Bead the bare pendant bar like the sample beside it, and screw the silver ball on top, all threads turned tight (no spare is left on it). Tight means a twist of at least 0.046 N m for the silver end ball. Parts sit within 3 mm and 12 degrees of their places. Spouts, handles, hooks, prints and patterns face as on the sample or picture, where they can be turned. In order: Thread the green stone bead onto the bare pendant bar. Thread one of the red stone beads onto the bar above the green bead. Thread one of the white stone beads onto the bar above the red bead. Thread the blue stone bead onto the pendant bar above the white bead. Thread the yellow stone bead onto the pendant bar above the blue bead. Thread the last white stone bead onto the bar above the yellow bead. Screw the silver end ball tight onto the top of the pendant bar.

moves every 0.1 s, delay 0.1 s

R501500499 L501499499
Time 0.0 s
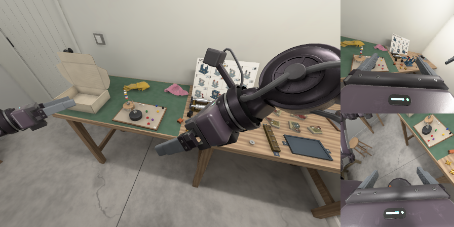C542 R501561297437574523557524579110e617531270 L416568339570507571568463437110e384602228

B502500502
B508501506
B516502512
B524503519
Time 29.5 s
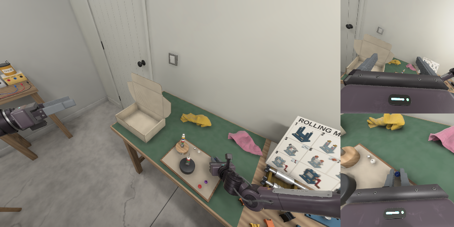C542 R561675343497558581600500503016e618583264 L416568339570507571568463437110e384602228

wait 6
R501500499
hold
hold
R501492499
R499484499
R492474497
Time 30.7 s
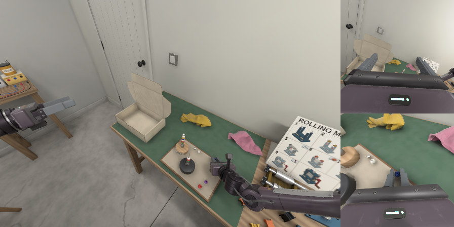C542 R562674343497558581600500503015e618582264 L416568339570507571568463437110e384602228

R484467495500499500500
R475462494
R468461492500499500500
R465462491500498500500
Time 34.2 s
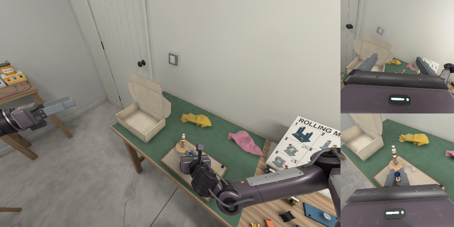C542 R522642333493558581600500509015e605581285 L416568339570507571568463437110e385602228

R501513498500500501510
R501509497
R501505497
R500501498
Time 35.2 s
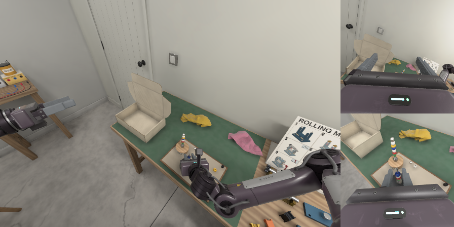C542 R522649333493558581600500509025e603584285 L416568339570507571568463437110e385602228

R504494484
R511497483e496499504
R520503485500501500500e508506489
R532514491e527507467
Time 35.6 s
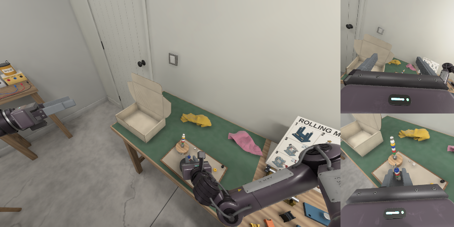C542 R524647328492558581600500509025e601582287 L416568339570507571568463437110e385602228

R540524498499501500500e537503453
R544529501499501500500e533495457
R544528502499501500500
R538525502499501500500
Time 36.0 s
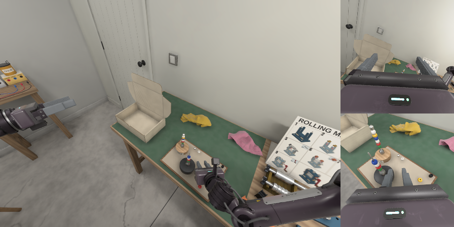C542 R539657327494559581600500507025e614583271 L416568339570507571568463436110e384602228

R532522502
R526517501499501500500
R521512500
R514508500
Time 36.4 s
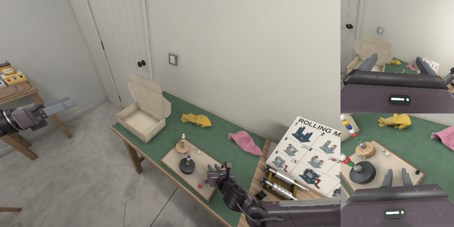C542 R554667328495560580600500506025e620579264 L416568339570507571568463437110e384602228

R508505499
R504502499
hold
hold
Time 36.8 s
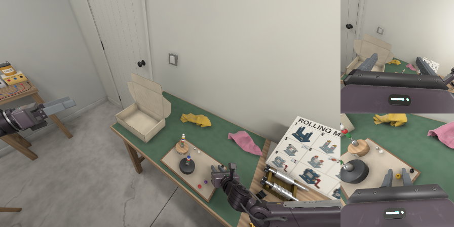C542 R558670328495560580600500505025e620578263 L416568339570507571568463437110e384602228

hold
hold
R500499500
hold
R500499500
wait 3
R501504499
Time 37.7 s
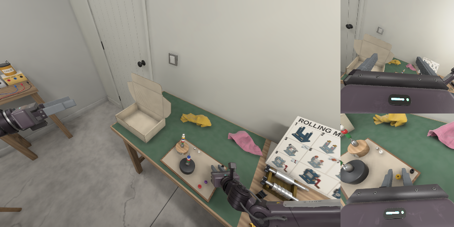C542 R558670328496560580600500505025e620578263 L416568339570507571568463437110e384602228

R501509499
R500511500
R500510499500500500490
R501507499
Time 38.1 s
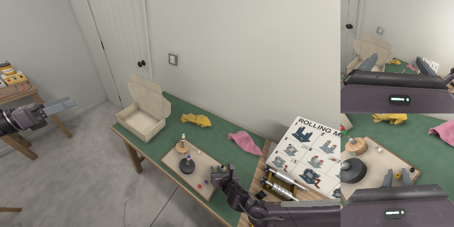C542 R558673329496560580600500505025e619580264 L416568339570507571568463437110e384602228

R500504499
hold
hold
hold
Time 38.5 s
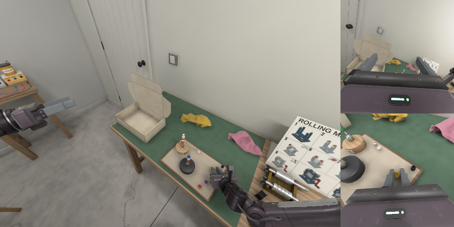C542 R558675329496560580600500505018e618582264 L416568339570507571568463437110e384602228

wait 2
R500493499
R499484499
R494475500
R488467501
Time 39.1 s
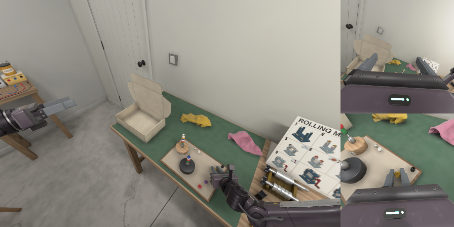C542 R558672329496560580600500505017e620580263 L416568339570507571568463437110e384602228

R478463502500499500500
R471461503e499493508
R467461503500499500500e496495513
R467462503500499500500
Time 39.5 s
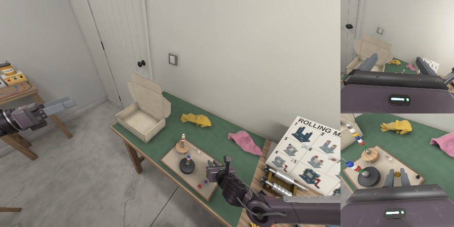C542 R549656330495560580600500506017e621576264 L416568339570507571568463437110e384602228

R469465503500499500500
R469469503
R471476503
R473484502501499500500
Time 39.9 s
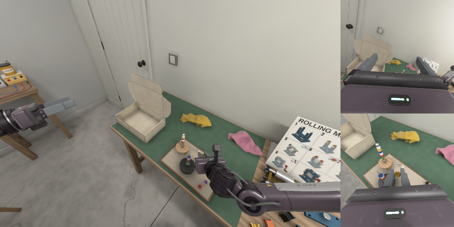C542 R535641332494561579600500507017e618576270 L416568339570507571568463437110e385602228

R476493501
R481498501
R487500500
R493501499
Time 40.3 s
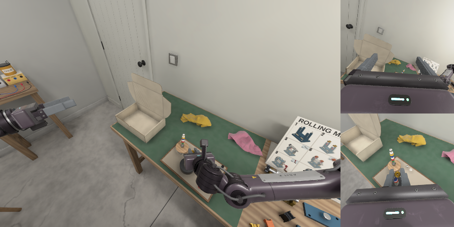C542 R524636333494560580600499508017e611579278 L416568339570507571568463437110e385602228

R498501498
R500501498
hold
hold
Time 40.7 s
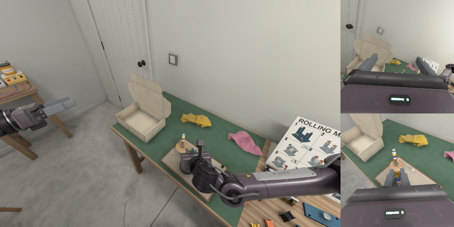C542 R522637334494560580600500508017e609580280 L416568339570507571568463437110e385602228

hold
hold
R502500497
hold
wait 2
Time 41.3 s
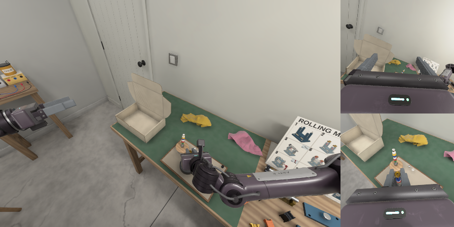C542 R522637333494560580600500508017e609580280 L416568339570507571568463437110e385602228

R501503498
R501506498
R501507498
R501508498
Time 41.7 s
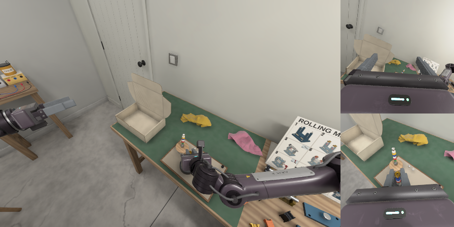C542 R522639333494560580600500508017e609579281 L416568339570507571568463437110e385602228

R501512498
R501514498500500500506
R501512498
R501508498
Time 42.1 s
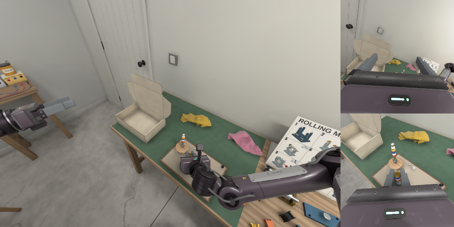C542 R522644333494560580600500508017e607579284 L416568339570507571568463437110e385602228

R501503498
R501501498
hold
hold
hold
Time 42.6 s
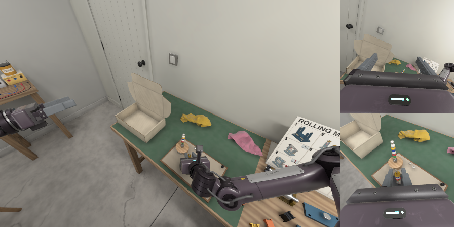C542 R522646333494560580600500508023e606579285 L416568339570507571568463437110e385602228

hold
R501496491
R503492484
R510489483500499501500
R518490486
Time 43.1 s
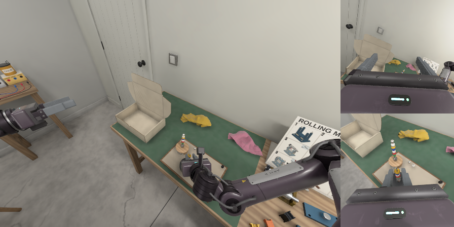C542 R523643329493560579600500509023e604576288 L416568339570507571568463437110e385602228

R522497497501499500500e523499476
R522508511502498500500e530512460
R522521522502497500500
R519530530502496500500
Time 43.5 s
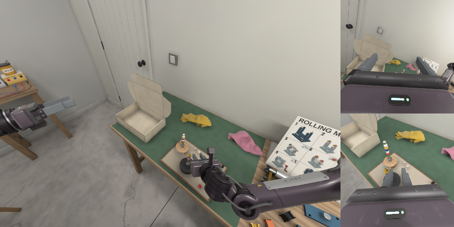C542 R532644331491559580599500511023e613574279 L416568339570507571568463437110e384602228

R515534533501495500500
R512534532501495501500
R510530528501496501500
R509525523501497500500
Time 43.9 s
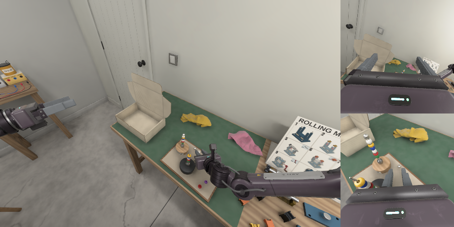C542 R538660346485557581598500518023e615576275 L416568339570507571568463437110e384602228

R507520518501498500500
R505515514
R504510509501499500500
R502506505
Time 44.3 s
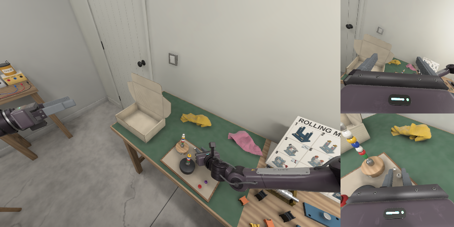C542 R541668354483556581598500521023e611579278 L416568339570507571568463437110e384602228

hold
R501500500
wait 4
R500499499
hold
hold
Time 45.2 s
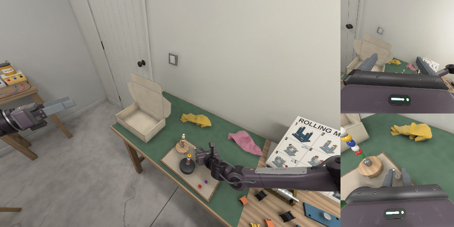C542 R541669355483556581598500521023e610580279 L416568339570507571568463437110e384602228

R500504500
R500509500
R500510499
R501509499500500500490
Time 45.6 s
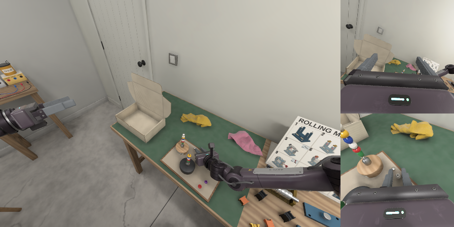C542 R541672355483556581598500521023e609582279 L416568339570507571568463437110e384602228

R501507499
R501504499
hold
R501500499
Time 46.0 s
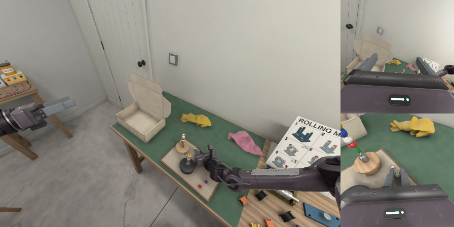C542 R541675355482556581598500521016e608583280 L416568339570507571568463437110e384602228

hold
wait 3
R501492499
R500482498e506489500
R496470494
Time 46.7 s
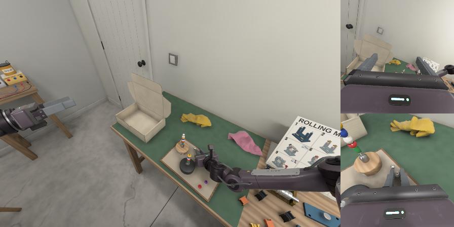C542 R541674355483556581598500521016e609583279 L416568339570507571568463437110e385602228

R491462489500499500500
R486455484
R483453479500498500500
R482455478
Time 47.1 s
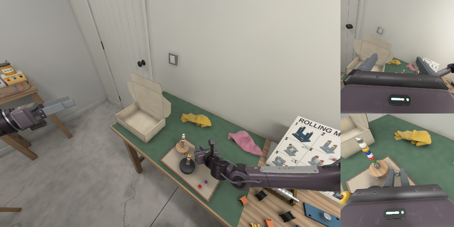C542 R537657351482556581598500522016e614575276 L416567339570507571568463437110e384602228

R482458479500499500500
R481466479500499500500e503491499
R482476478500498501500e498495505
R483487480e495502507
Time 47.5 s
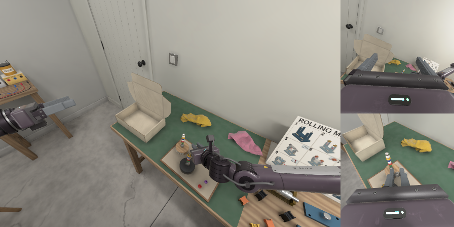C542 R529639341480557580597500524016e617570274 L416568339570507571568463436110e384602228

R486495482e493505509
R491499487e493505509
R495501492
R498501495
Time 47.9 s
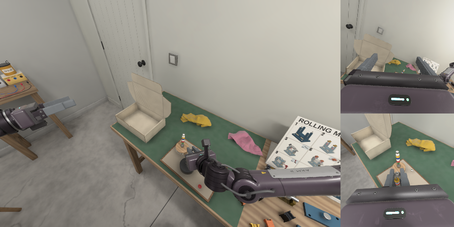C542 R522636334479556580597500525016e615571277 L416568339570507571568463437110e385602228

hold
hold
R501500499
R501501499
R501503499
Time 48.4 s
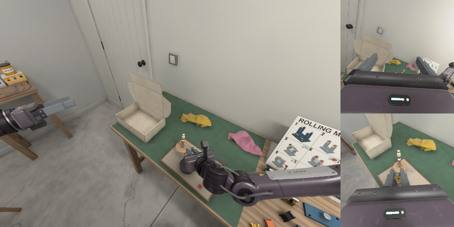C542 R521636333479556580597500525016e615572278 L416568339570507571568463437110e384602228

R501505498501500499500
R501506498
R501506499
R501508498
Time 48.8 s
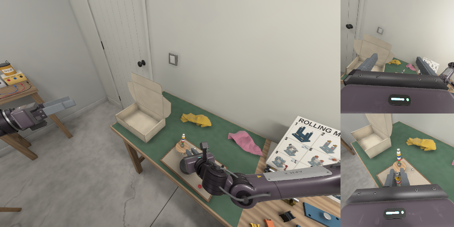C542 R521638333479556580597499525016e613572279 L416568339570507571568463437110e384602228

R501509498500500500508
R501508499
R500506499
hold
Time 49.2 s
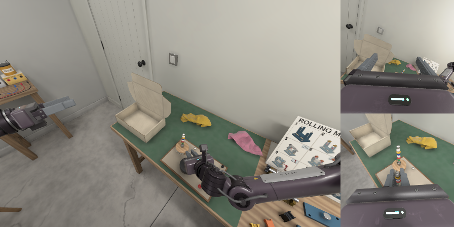C542 R522642333479556580597499525016e612574280 L416568339570507571568463437110e385602228

R501500498
hold
hold
hold
hold
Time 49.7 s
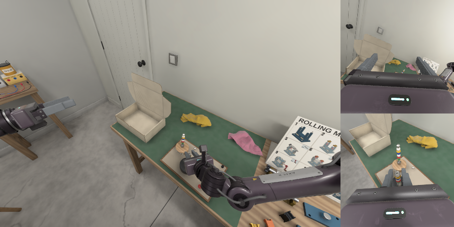C542 R521643333479556580597499525024e611574280 L416568339570507571568463437110e385602228

R501493500
R501487501500499500500
R502487504497497499500
R504491508495496497500
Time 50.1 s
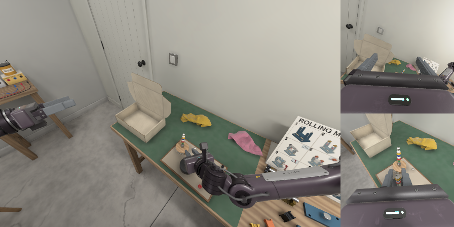C542 R521639334478557579596499527024e613573279 L416568339570507571568463437110e385602228

R507498512493494495500
R509505514491493494500
R511508516489492492500
R511510519488491491500
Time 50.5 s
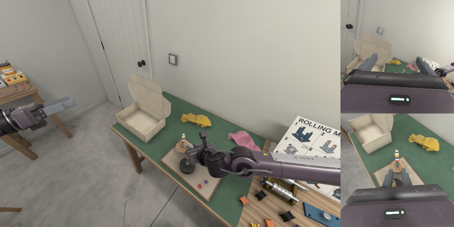C542 R524639340476567570593495536024e617570275 L416568339570507571568463437110e384602228

R512512520487491491500
R512514519487491491500
R511517517487490491500
R510521516487490491500
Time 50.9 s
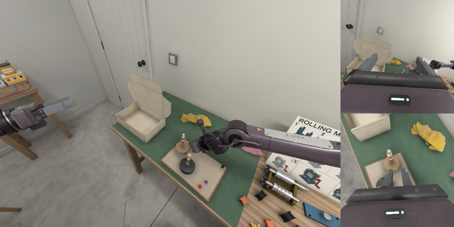C542 R529645350478582553586492550024e613567281 L416568339570507571568463437110e384602228

R510522514487490491500
R508521510488490491500
R507519507488491491500
R506520505488491491500
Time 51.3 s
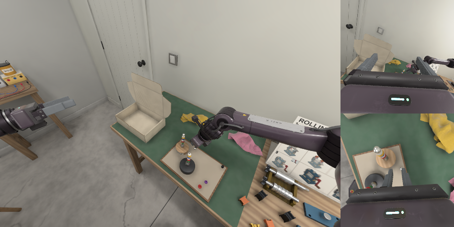C542 R533655355483593532576492564024e604567290 L416568339570507571568463437110e385602227

R506520505488491492500
R506520504489491492500
R505518504490492493500
R505516503491494494500
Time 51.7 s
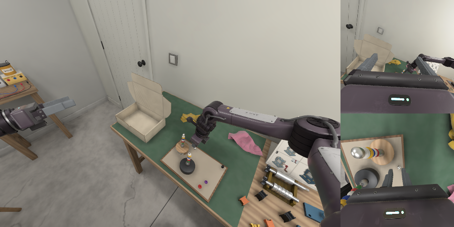C542 R535664358492599513566496575024e591568299 L416568339570507571568463437110e385602227

R505514501493495495500
R504511500495495496500
R502508500497496497500
R502505500498498498500
